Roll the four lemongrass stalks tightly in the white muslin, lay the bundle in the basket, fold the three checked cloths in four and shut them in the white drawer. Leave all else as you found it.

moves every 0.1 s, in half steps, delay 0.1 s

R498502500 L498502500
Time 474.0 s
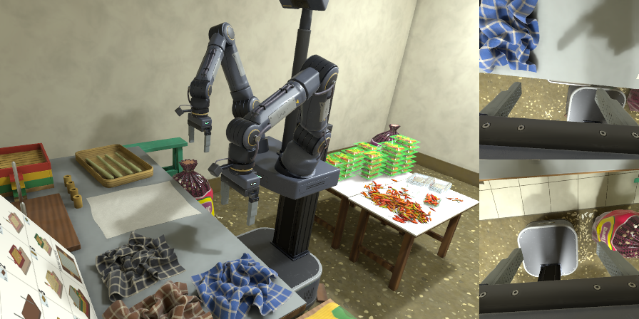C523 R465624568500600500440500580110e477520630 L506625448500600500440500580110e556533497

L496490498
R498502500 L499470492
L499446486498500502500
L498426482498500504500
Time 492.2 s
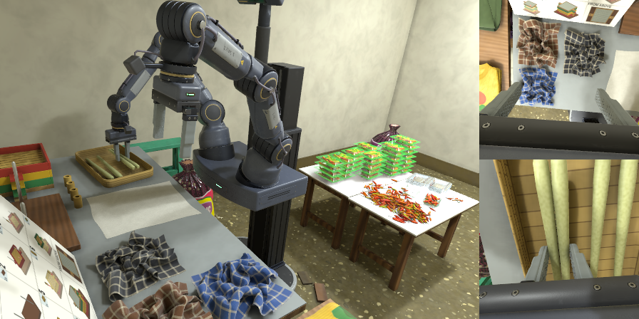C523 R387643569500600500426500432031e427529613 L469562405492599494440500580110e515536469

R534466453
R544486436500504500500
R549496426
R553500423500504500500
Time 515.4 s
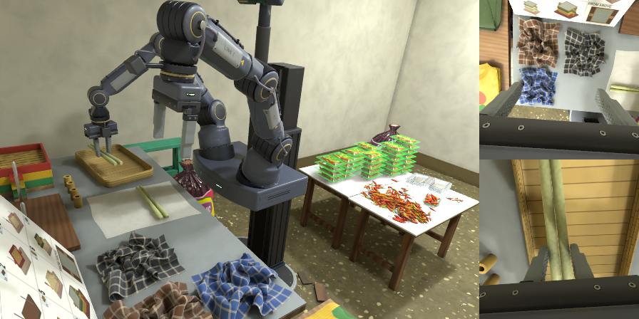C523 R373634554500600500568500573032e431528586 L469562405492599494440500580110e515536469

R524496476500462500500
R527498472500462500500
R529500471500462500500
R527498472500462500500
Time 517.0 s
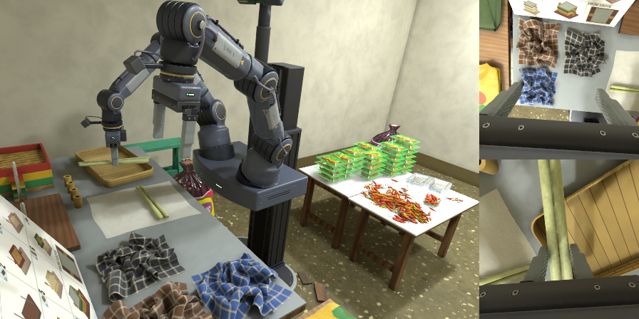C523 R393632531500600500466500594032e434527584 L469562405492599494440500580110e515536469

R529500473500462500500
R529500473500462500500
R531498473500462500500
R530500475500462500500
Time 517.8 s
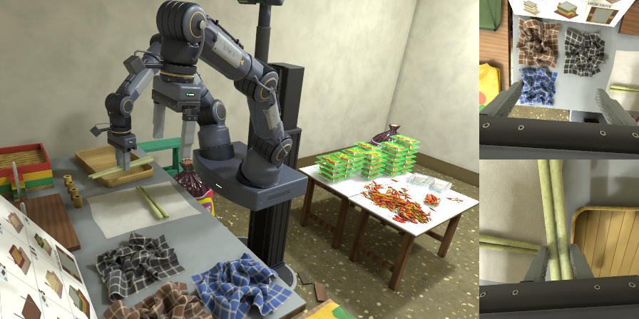C523 R404632521500600500422500562032e434528580 L469562405492599494440500580110e515536469

R532500477500462500500
R532500477500462500500
R532502475500462500500
R534502477500464500500
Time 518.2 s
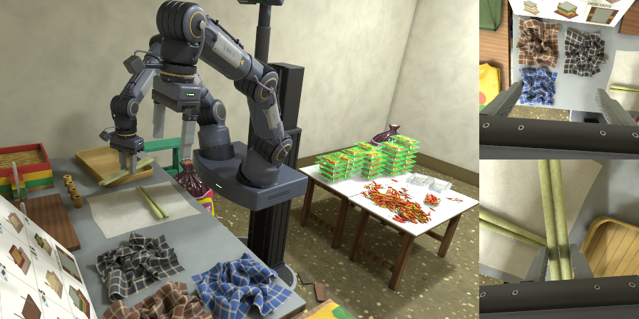C523 R410632516500600500408500539032e434529578 L469562405492599494440500580110e515536469

R532502477500464500500
R532502477500462500500
R532502477500462500500
R532502477500464500500
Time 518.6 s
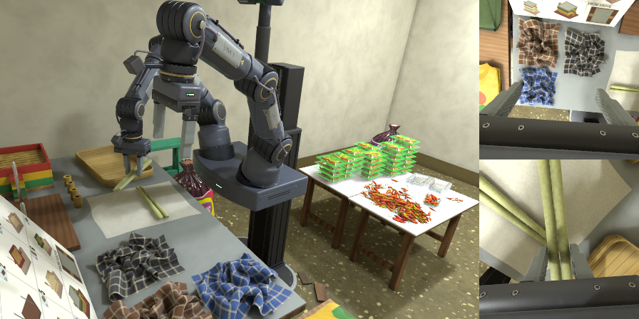C523 R416632511500600500401500513032e434530575 L469562405492599494440500580110e515536469

R532502477500462500500
R532502477500462500500
R534502477500462500500
R532502477500464500500
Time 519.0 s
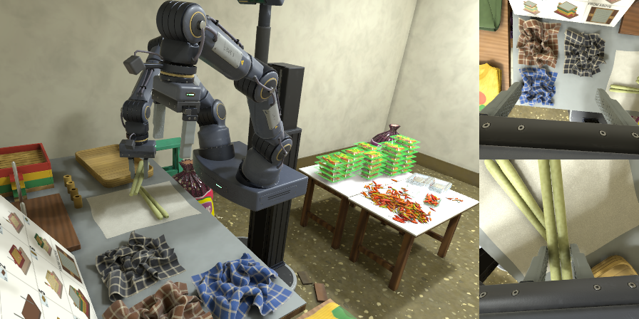C523 R423633506500600500401500485032e434531572 L469562405492599494440500580110e515536469

R530502477500464500500
R530504479500462500500
R526506482500462500500
R522512484500466500500
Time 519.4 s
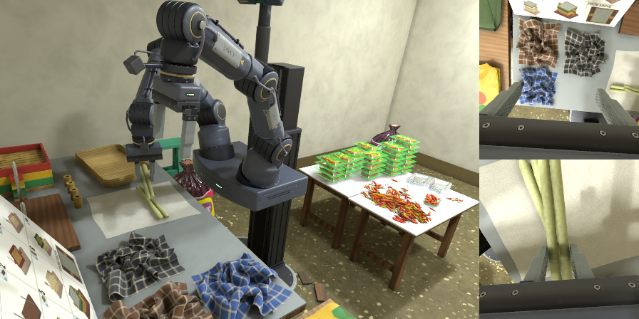C523 R429633501500600500409500459032e434533569 L469562405492599494440500580110e515536469

R519532486500478500500
R519550488500490500500
R513552493500496502500
R506540497
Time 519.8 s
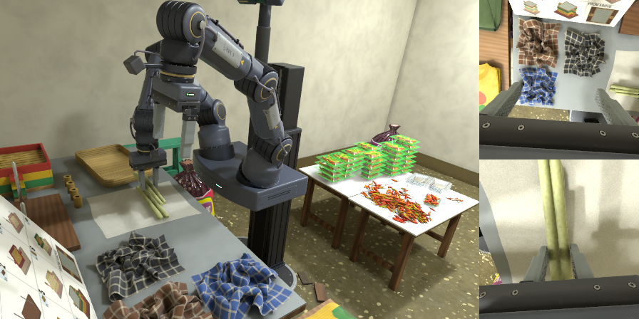C523 R432639498500600500417500444032e433537564 L469562405492599494440500580110e515536469

R502520500
hold
hold
R504500500
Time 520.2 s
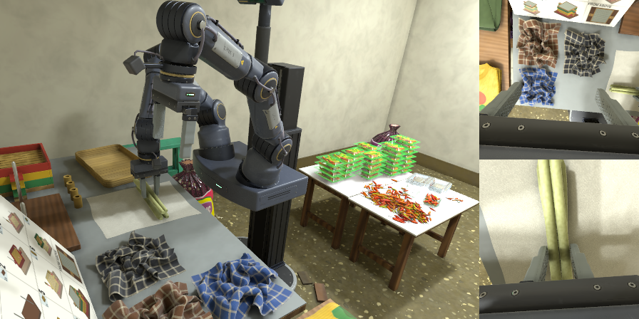C523 R433644498500600500418500443032e432538561 L469562405492599494440500580110e515536469

hold
hold
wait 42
R502512500
R502520500
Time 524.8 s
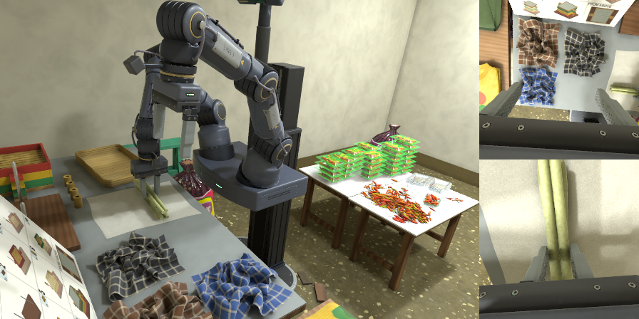C523 R433644498500600500418500443032e433538562 L469562405492599494440500580110e515536469

R502518500
hold
hold
hold
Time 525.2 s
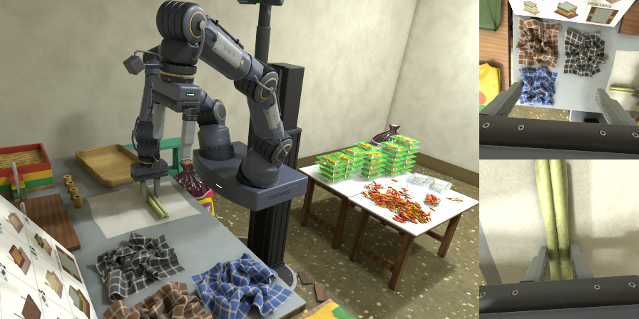C523 R433647498500600500418500443032e432540560 L469562405492599494440500580110e515536469

hold
hold
hold
hold
R504500500500500500506
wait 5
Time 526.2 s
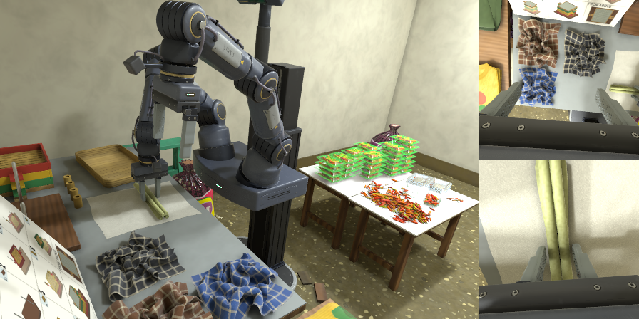C523 R433647498500600500418500443038e432540560 L469562405492599494440500580110e515536469

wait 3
R502502500
hold
R502504500
hold
R502502500
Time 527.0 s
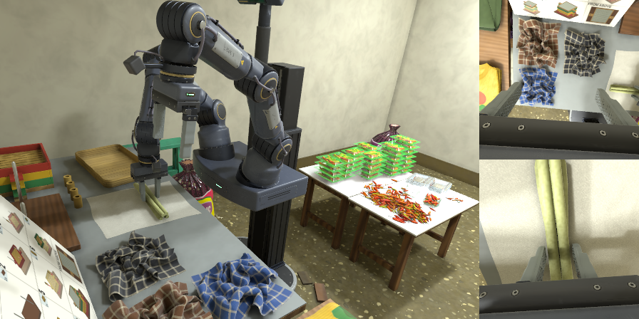C523 R433647498500600500418500443038e432540560 L469562405492599494440500580110e515536469

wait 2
R502502500
R502506500
R504510500
R504512500
R504514500
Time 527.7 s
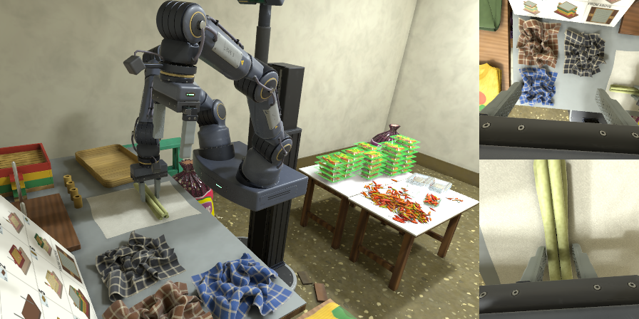C523 R433648498500600500417500443038e432540560 L469562405492599494440500580110e515536469

R502514500
R502512500
R502508498
hold
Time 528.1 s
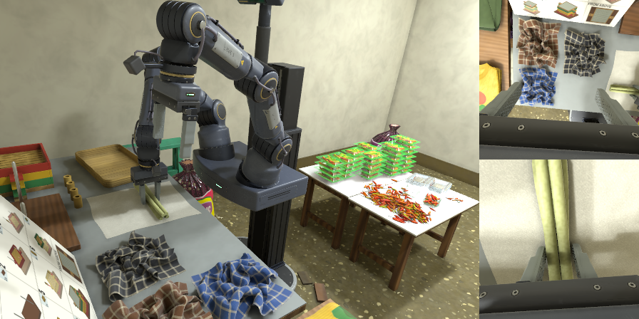C523 R433650498500600500418500443038e432541559 L469562405492599494440500580110e515536469

R502502500
hold
hold
R502502500500500500508
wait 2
R504500500
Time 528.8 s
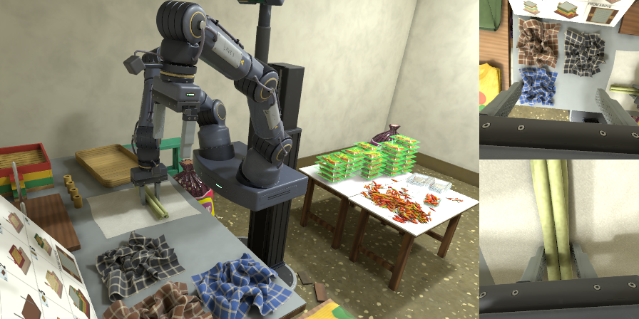C523 R432651498500600500418500443038e431542559 L469562405492599494440500580110e515536469

hold
hold
hold
R502490500 L505514514500508500460
R502476500 L501528528500516500460
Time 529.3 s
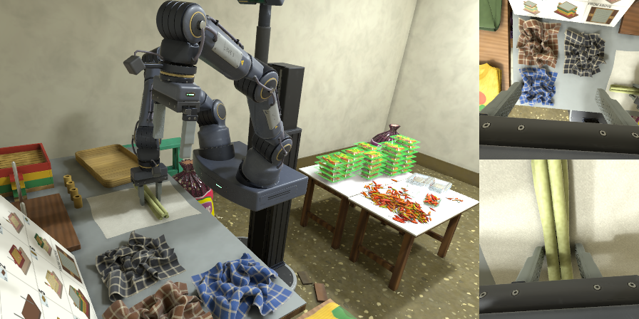C523 R433651498500600500418500443046e431541559 L469562405492599494440500580110e515536469

R504460500 L502540546500526498460
R506452501 L501548556500532498500
R506452503 L500554562500536498460
R507458509 L498554562500536498460
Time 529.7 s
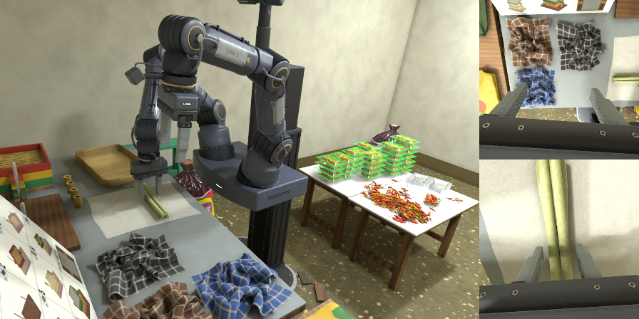C523 R433643498500600500418500443046e432538562 L468569413493600495454501589086e524528476

R510472521 L498552560500534498461
R513484533 L500552560500534498500
R516492544 L500554560500536498500
R519498550 L500554560500536496500
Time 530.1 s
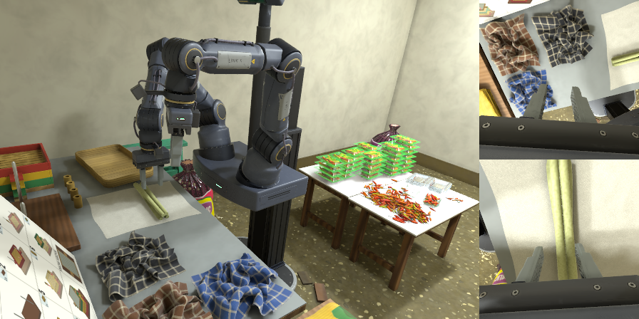C523 R434637502500600500418500443046e434534568 L467580426493600497478502598032e532524482

R519502552 L498552560500534496500
R519502550 L498552560500534498500
R519502550 L499552558500536498500
R519502552 L501554558500536498500
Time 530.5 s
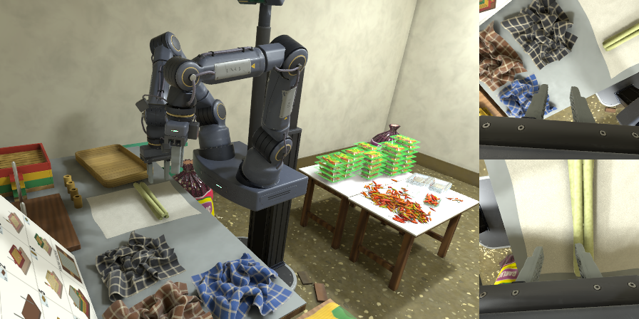C523 R437636513500600500418500443046e435529575 L466591439495600498504502600032e536522486

R519502552 L500554560500536498500
R518504548 L500552560500534498500
R515516537 L498552560500536496500
R512528525 L498552560500536496500
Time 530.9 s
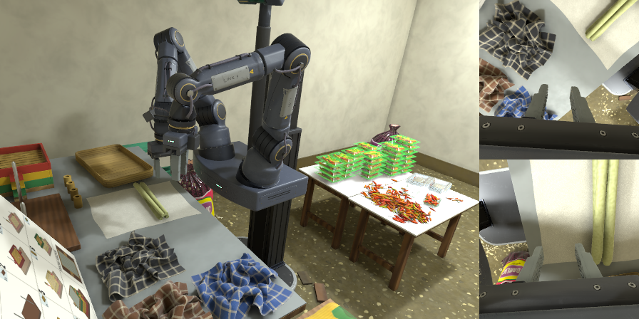C523 R441637523500600500417500443046e437525582 L466602451497600499529502596032e537521487

R507538513 L500554560500536496500
R506542505 L500552560500534498500
R504538502 L498554564500534498500
R502526500 L498552566502530498500
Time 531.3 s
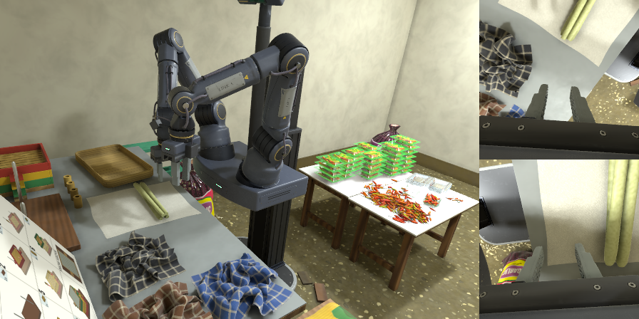C523 R442643527500600500418500443046e436527580 L465612464499600499553501585032e536521487

L500552570502528500500
R504504498 L499554574500524500500
R504502500 L499554576500522500500
L497554576500524500500
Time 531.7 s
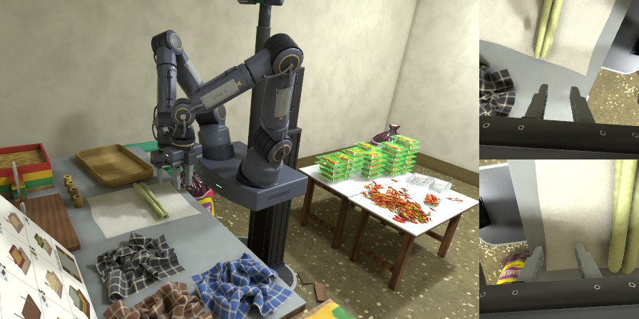C523 R442647527500600500418500443046e436528577 L464623479500600500569500572032e532521487

L500552570500524502500
L500552562502522502500
L499562550502516500500
L500572540500510500500
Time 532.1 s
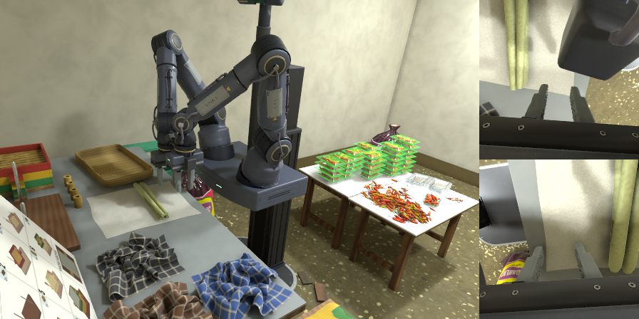C523 R442647527500600500418500443046e436528577 L463634493500600500580501560032e523523486

L502560520
L503542506
L502520500
hold
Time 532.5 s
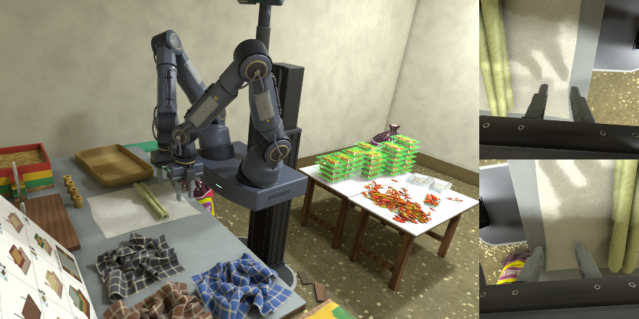C523 R442647527500600500418500443046e436528577 L462646499500600500583500556032e512526484

hold
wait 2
L504502498
L506502499
L510502499
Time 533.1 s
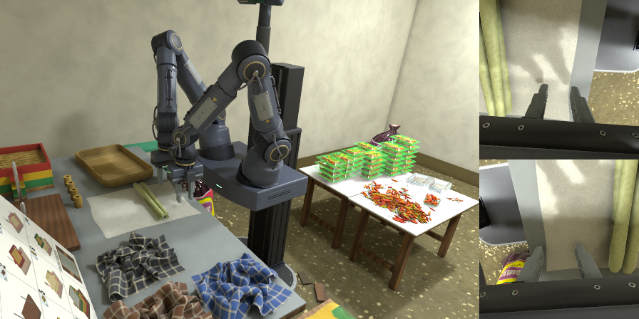C523 R442647527500600500418500443046e436528577 L462647499500600500583500556032e512527484

L508500501
hold
hold
R502504498500500500497 L502506498
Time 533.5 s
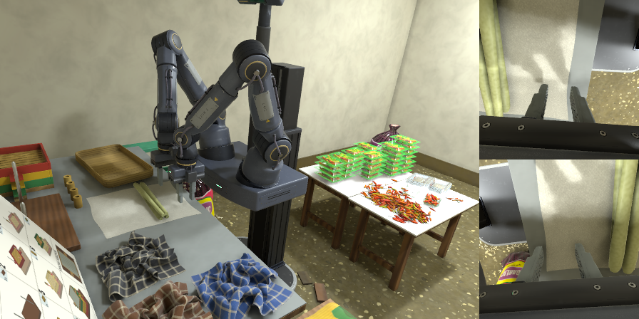C523 R442647527500600500418500443046e436528577 L463647499500600500583500556032e512526484

R502510498 L500510498
R502514500 L500514498
R502516500500500500497 L498516500
R502516500 L498518500
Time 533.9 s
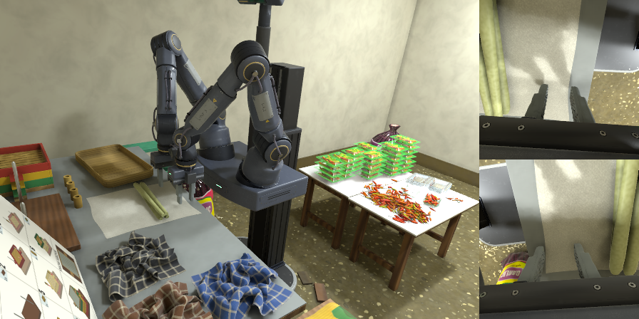C523 R442648527500600500418500443043e435529576 L463648499500600500583500556032e511527484

R502516498500500502497 L498518498
R502514498 L500514498
R504510500500500500497 L500508498
L502504500
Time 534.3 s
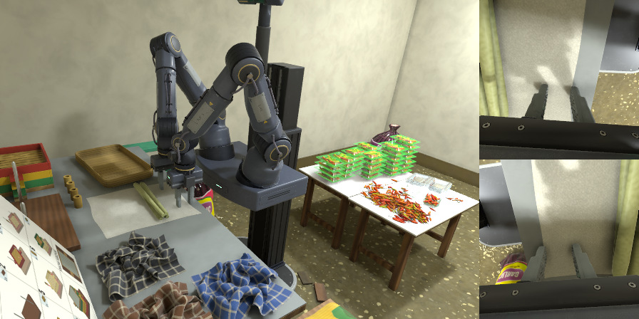C523 R442651527500600500418500443038e435530574 L462651498500600500583500556033e507529483

R502504500500500500497
L502504500500500500497
L502504500500500500490
L502504500500500500497
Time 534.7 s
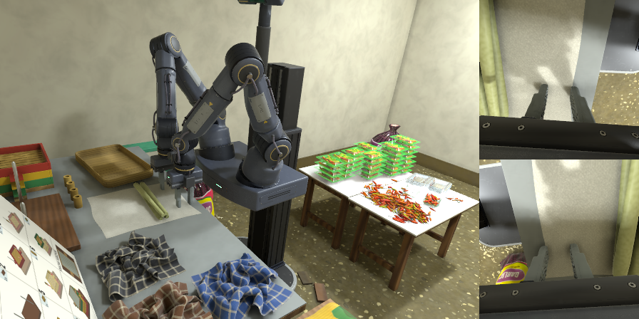C523 R442651527500600500418500443032e435530574 L462651498500600500583500556033e507529483

hold
L502504500500500502505
hold
L504504500500500500500
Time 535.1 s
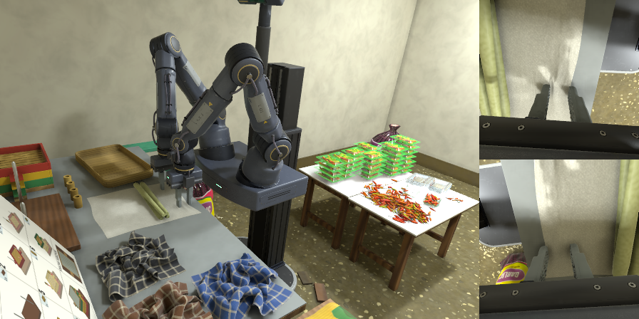C523 R442651527500600500418500443032e435530574 L462651498500600500583500556032e507529483

hold
hold
R498504496500500500495 L500504496500500500495
R493504493 L495504493
R491504491 L493504491
